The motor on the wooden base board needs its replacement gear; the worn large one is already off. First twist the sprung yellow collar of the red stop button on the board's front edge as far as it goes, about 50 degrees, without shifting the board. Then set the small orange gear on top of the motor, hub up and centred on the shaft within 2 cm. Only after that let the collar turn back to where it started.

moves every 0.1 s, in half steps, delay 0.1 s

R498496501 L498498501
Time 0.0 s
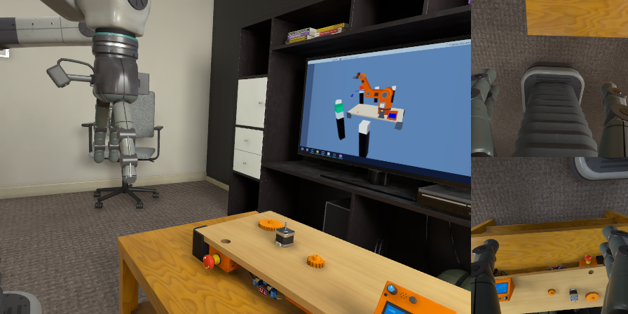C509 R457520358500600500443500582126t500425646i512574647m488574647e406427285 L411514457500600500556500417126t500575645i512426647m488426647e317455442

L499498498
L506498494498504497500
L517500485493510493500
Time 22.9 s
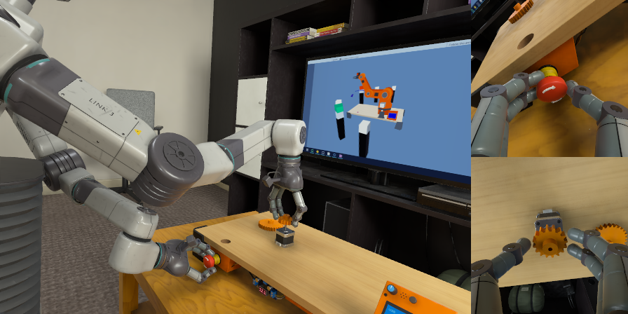C509 R540570448505600505443499582051t500465645i512533646m488533646e471525375 L487601439569537562536557426026t500527645i512486646m488482647e376548459

Ri500503500
R498492501
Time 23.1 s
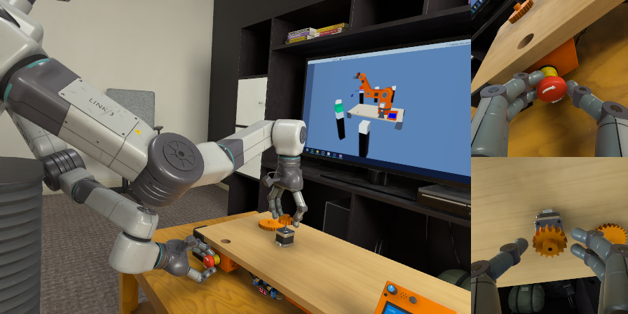C509 R540570448505600505443499582054t500464645i512534646m488535646e471525375 L487601439569537562536557426026t500527645i512486646m488482647e376548459

R498482501
R496466498
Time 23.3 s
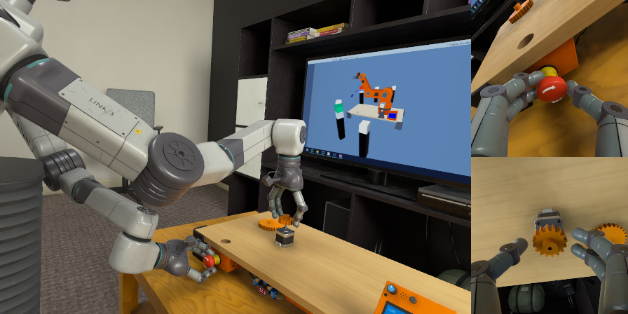C509 R540570448505600505443499582055t500464645i512535646m488535646e471525375 L487601439569537562536557426026t500527645i512486646m488482647e376548459

R494452494
R489442486
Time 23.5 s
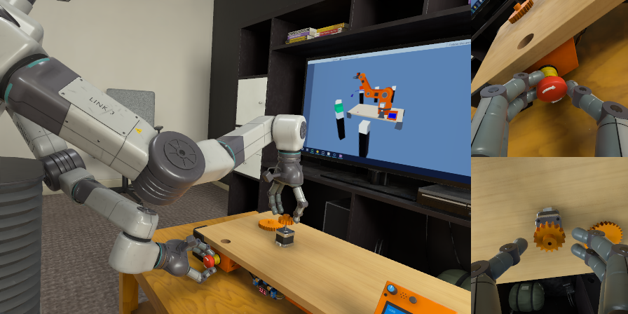C509 R540566448505600505443499582055t500464645i512535646m488535646e471524375 L487601439569537562536557426026t500527645i512486646m488482647e376548459

R479436473
R471440464
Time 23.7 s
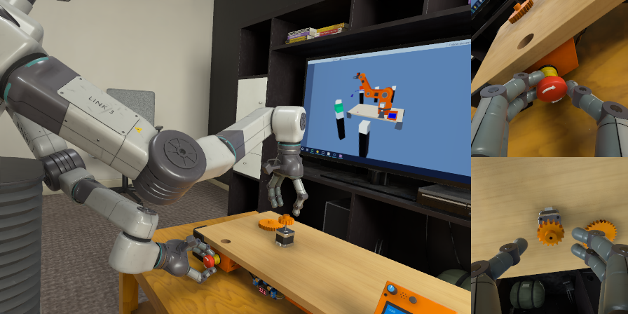C509 R538558445506600506443499582055t500464645i512535646m488536646e472524372 L487601439569537562536557426026t500527645i512486646m488482647e376548459

R468450463
R473462472e505498471
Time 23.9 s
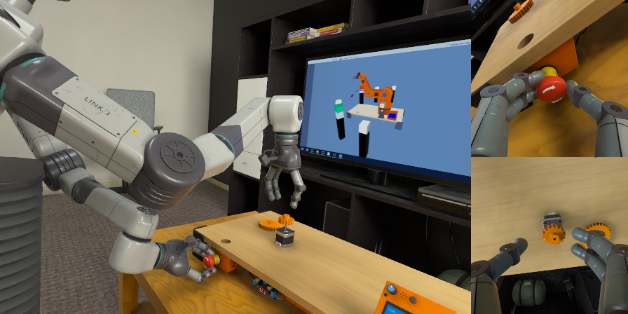C509 R534553442506600506443499582055t500463645i512535646m488536646e472525368 L487601439569537562536557426026t500527645i512486646m488482647e376548459

R481468477e512486469
R486478485e512484478
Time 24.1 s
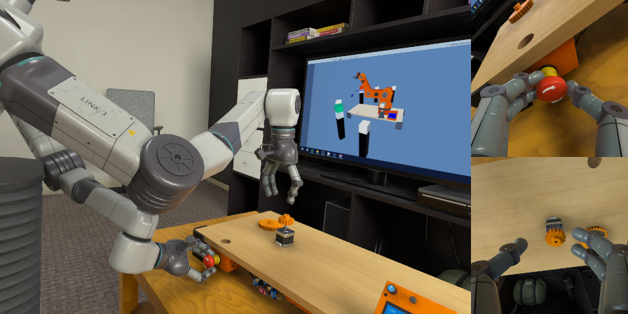C509 R533550439506600506443499582055t500463645i512536646m488536646e473524364 L487601439569537562536557426026t500527645i512486646m488482647e376548459

R491488494e507490493
hold
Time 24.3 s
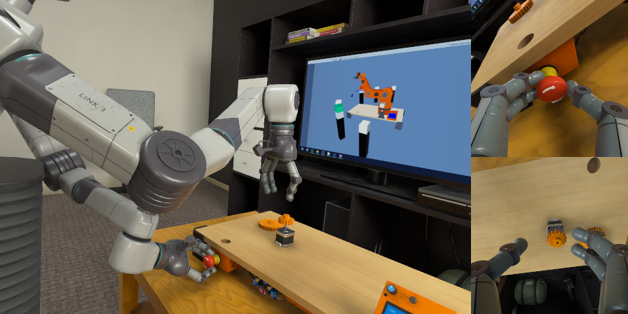C509 R532549438506600505443499582055t500463645i512536646m488536646e474523363 L487601439569537562536557426026t500527645i512486646m488482647e376548459

hold
hold
L498498501492500495500
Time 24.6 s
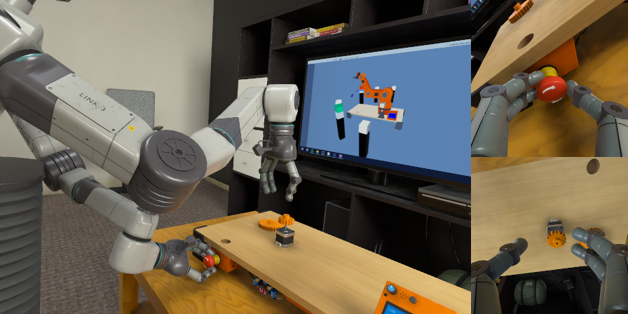C509 R532549438505600505443499582055t500463645i512536646m488536646e474523362 L487601439569537562536557426026t500527645i512486646m488482647e376548459

L498498501483500487500
L498498501476500480500
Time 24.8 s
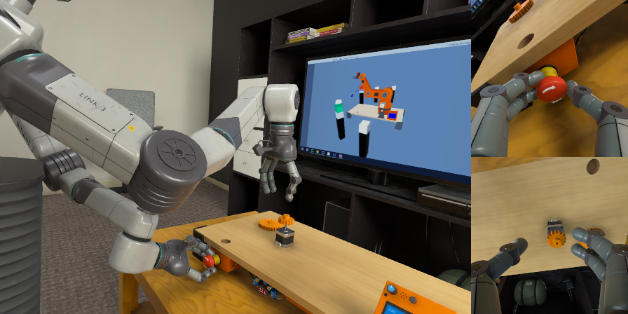C509 R532549438505600505443499582055t500463645i512536646m488536646e474523362 L487601439569537562536556425026t500527645i512486646m488482647e375548459

L497498502471500476500e482514525
L497498502470500474500
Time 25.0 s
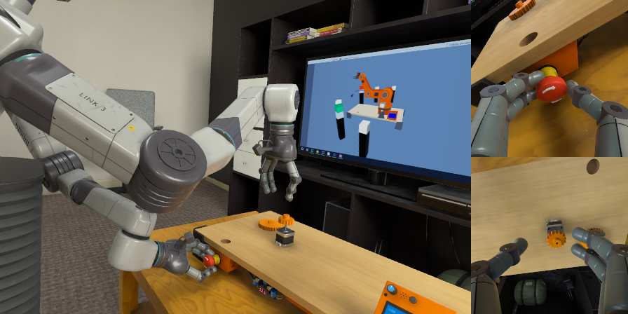C509 R532549438505600505443499582055t500463645i512536646m488536646e474523362 L487601439572537559540546421026t500527645i512486646m488482647e373550461

L497498502470502474500
L497498502468502475500
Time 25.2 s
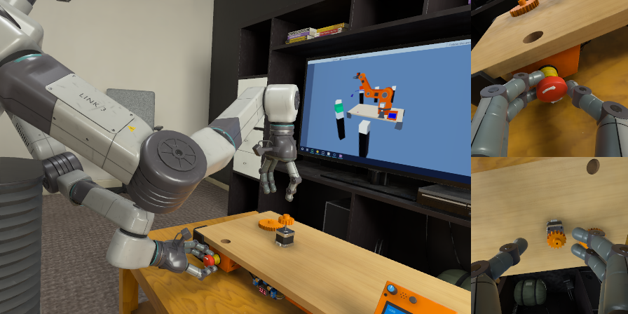C509 R532549438505600505443499582055t500463645i512536646m488536646e474523362 L487601439576536553545530416026t500527645i512486646m488482647e369552465

L498498501468500475500
L498498501470500474500
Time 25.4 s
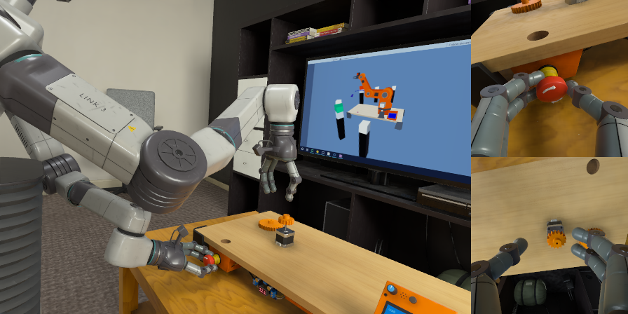C509 R532549438505600505443499582055t500463645i512536646m488536646e474523362 L487601439579536550546519413026t500527645i512486646m488482647e368553466

L498498501470500474500e484506517
L498498501471500476500
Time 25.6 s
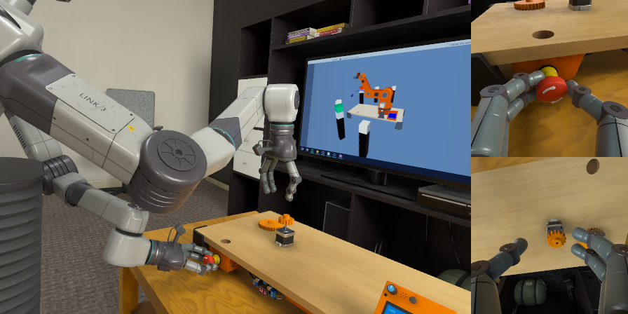C509 R532549438505600505443499582055t500463645i512536646m488536646e474523362 L487601439582533546548504412026t500527645i512486646m488482647e365554467

L498496501472502477500
L498496501477502481500
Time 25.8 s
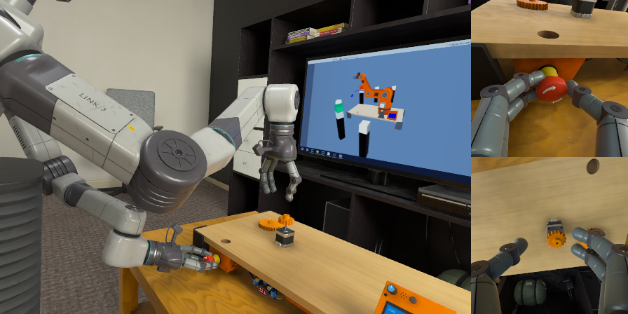C509 R532549438505600505443499582055t500463645i512536646m488536646e474523362 L487602439586530542547487413026t500527645i512486646m488482647e363556470

L498496501483500484500
L498496501492500491500
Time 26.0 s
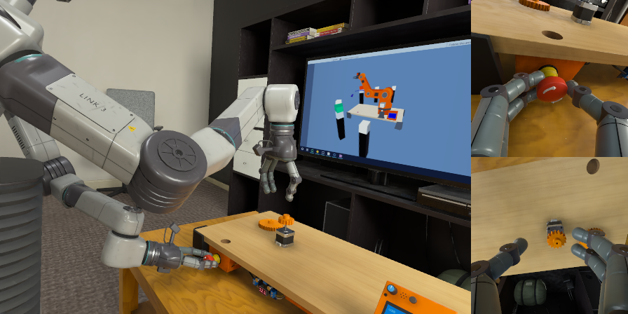C509 R532549438505600505443499582055t500463645i512536646m488536646e474523362 L487602439588528539546477414026t500527645i512486646m488482647e361556470

hold
hold
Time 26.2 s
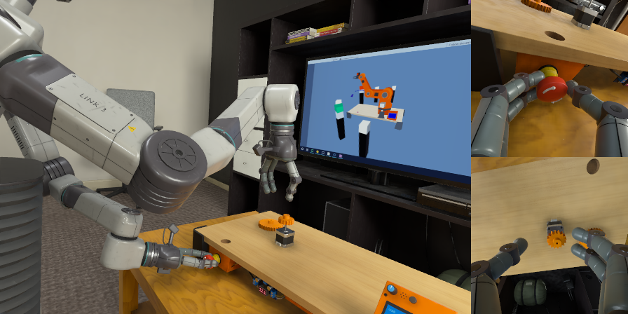C509 R532549438505600505443499582055t500463645i512536646m488536646e474523362 L487602439588527539546474415026t500527645i512486646m488482647e361556470

Lt500489497i500511496m500509497
Lt500496499i500504499m500503499
Lt500501500i500499500m500499500
Lt500501500m500499500
Lt500502500i500498500m500498500
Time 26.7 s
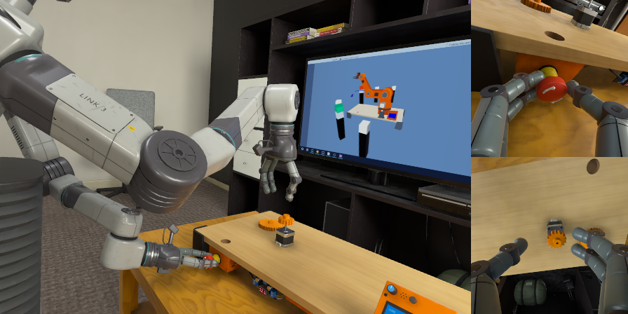C509 R532549438505600505443499582055t500463645i512536646m488536646e474523362 L487601439588526539545474415029t500529646i512485646m488480647e361556470

Lt500502500i500497500m500498500
Lt500506500i500492500m500493499
Lt500510500i500483500m500487499
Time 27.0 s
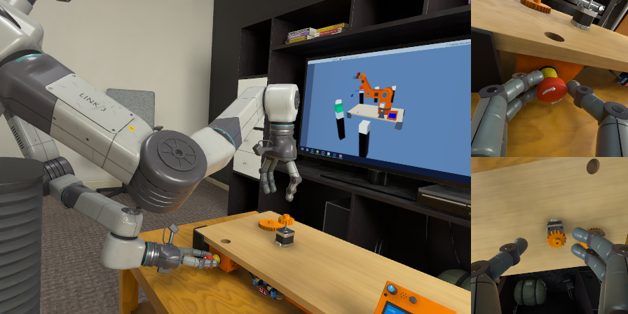C509 R532549438505600505443499582055t500463645i512536646m488536646e474523362 L487601439588526539545474415031t500529646i512484647m488479647e361556470

Lt500509500i500483500m500487500
Lt500505500m500491500
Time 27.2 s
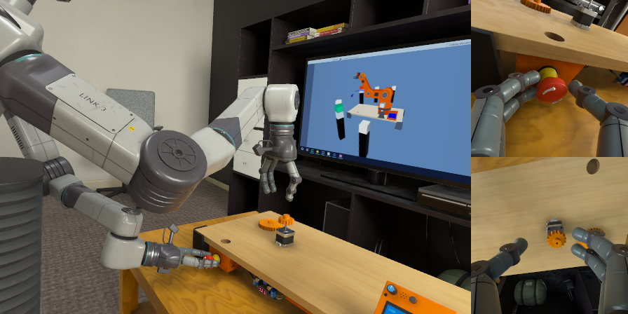C509 R532549438505600505443499582055t500463645i512536646m488536646e474523362 L487601439588527539545474415042t500534646i512477647m488474647e361556470

Lt500499500
hold
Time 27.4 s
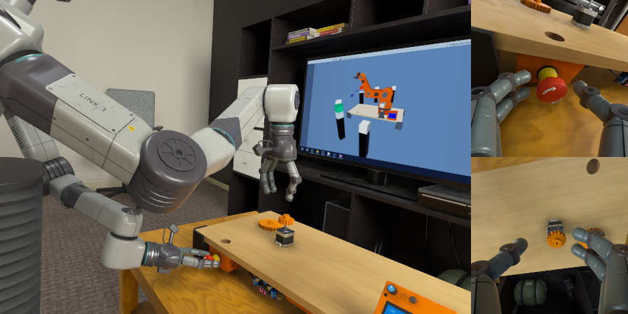C509 R532549438505600505443499582055t500463645i512536646m488536646e474523362 L487601439588527539545474415056t500539646i512466647m488466647e361556470

L497496499
L487492494
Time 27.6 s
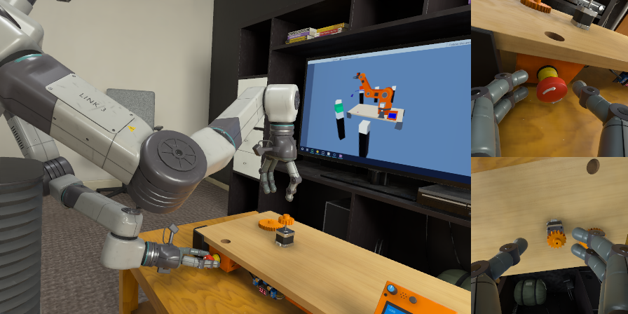C509 R532549438505600505443499582055t500463645i512536646m488536646e474523362 L487601439588527539545474415055t500537646i512465647m488465647e361556470

L475486490497500499500e486504508
L459472487497500502500e474508516
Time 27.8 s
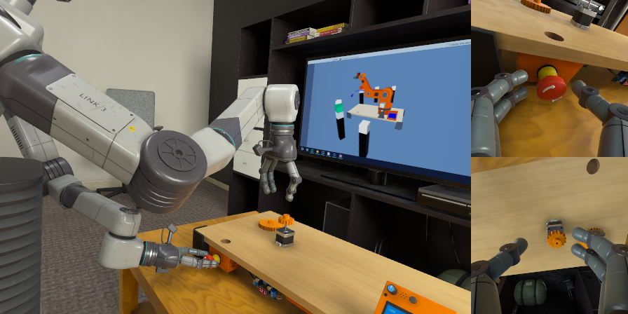C509 R532549438505600505443499582055t500463645i512536646m488536646e474523362 L486601438588527539545474415055t500537646i512465647m488465647e360556470

L449458487494500506500e463510520
L446446489492500510500e460512522
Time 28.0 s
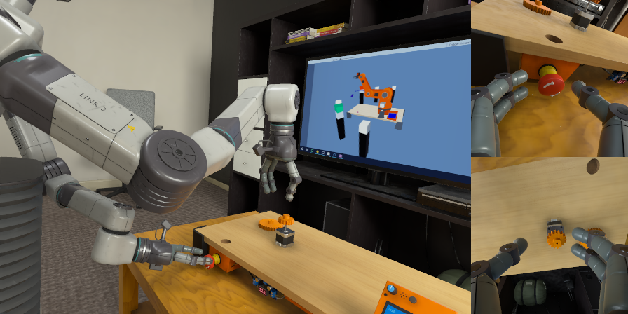C509 R532549438505600505443499582055t500463645i512536646m488536646e474523362 L481598437588529538546474415055t500537646i512465647m488465647e357557472

L453442496488500512500e467508523
L462448500488500512500
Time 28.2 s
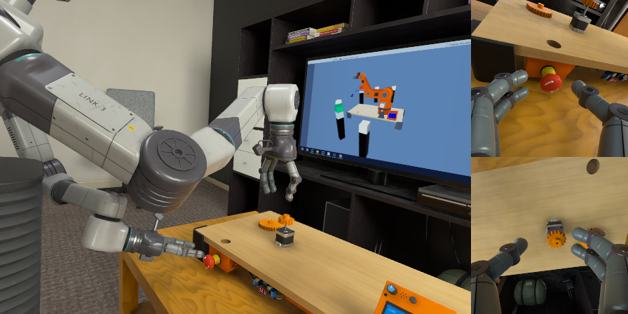C509 R532549438505600505443499582055t500463645i512536646m488536646e474523362 L475592436587533537546472416055t500537646i512465647m488465647e353559475

L472458501492500510500
L483476499
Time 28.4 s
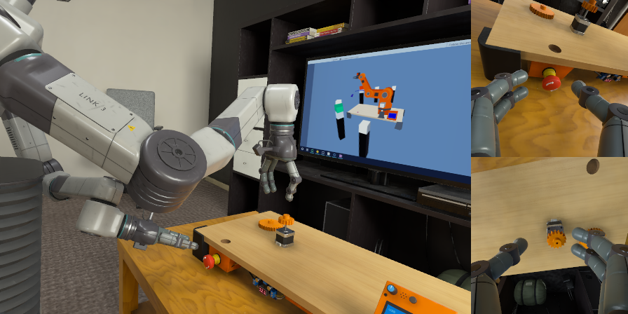C509 R532549438505600505443499582055t500463645i512536646m488536646e474523362 L472587436585539535548471417055t500537646i512465647m488465647e349559477

hold
hold
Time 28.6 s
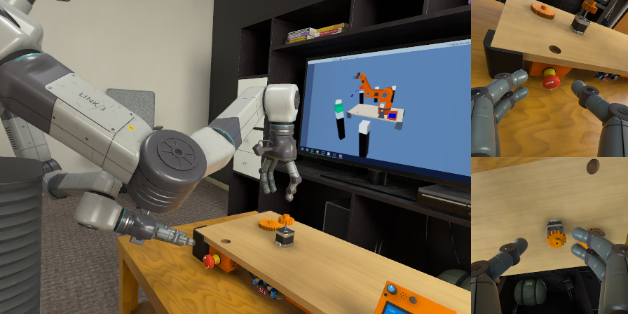C509 R532549438505600505443499582055t500463645i512536646m488536646e474523362 L471586436585540535548471417055t500537646i512465647m488465647e348560478

hold
hold
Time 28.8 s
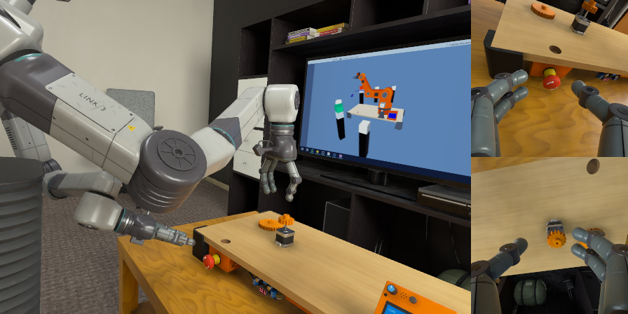C509 R532549438505600505443499582055t500463645i512536646m488536646e474523362 L471586436585540535548471417055t500537646i512465647m488465647e348560478

hold
hold
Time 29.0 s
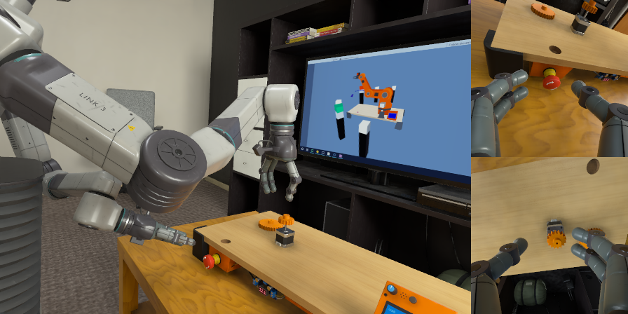C509 R532549438505600505443499582055t500463645i512536646m488536646e474523362 L471586436585540535548471417055t500537646i512465647m488465647e348560478

hold
hold
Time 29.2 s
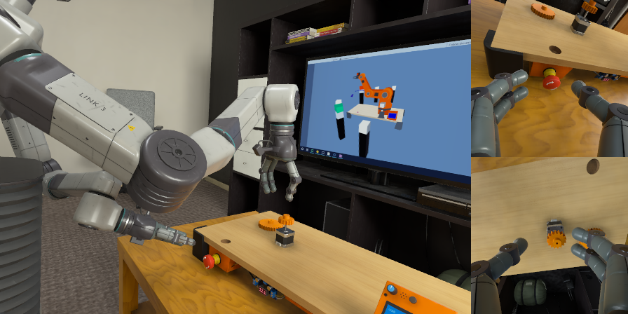C509 R532549438505600505443499582055t500463645i512536646m488536646e474523362 L471586436585540535548471417055t500537646i512465647m488465647e348560478

hold
hold
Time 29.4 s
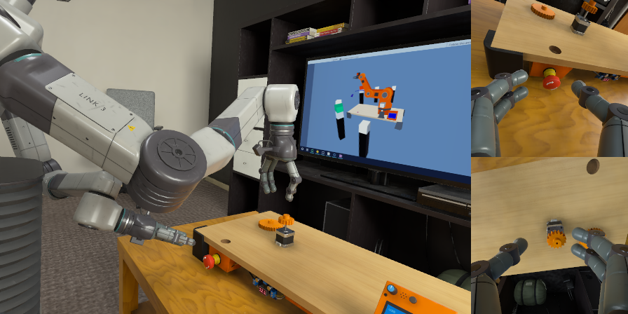C509 R532549438505600505443499582055t500463645i512536646m488536646e474523362 L471586436585540535548471417055t500537646i512465647m488465647e348560478

done
